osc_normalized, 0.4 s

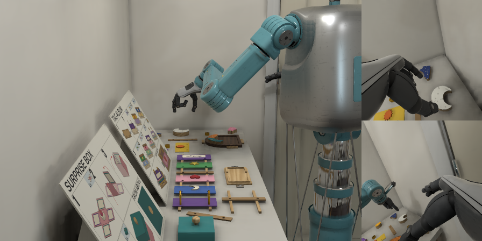R 332 40 228, 11 93 -35, 97 -3 24, 96, tips 15 -12 123, 21 106 124, 4 106 125. L 508 384 120, 33 -6 -94, -24 -97 -2, 45, tips 15 -6 124, 15 -88 126, 6 -44 74. Base. Camera -1290 1220 552, 88 -40 -24, -42 -91 -2

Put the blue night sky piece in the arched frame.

[0.000, 0.000, 0.000, 0.000, 0.000, 0.000, -1.00, 0.000, 0.000, 0.000, 0.000, 0.000, 0.000, 0.000, 0.000, 0.000, 0.076, 0.251, -0.078, -0.010, -0.162, 0.426, 0.05, 0.000, 0.000, 0.000, 0.000, 0.000, 0.000, 0.000, 0.000, 0.000, 0.000, 0.000, 0.000]
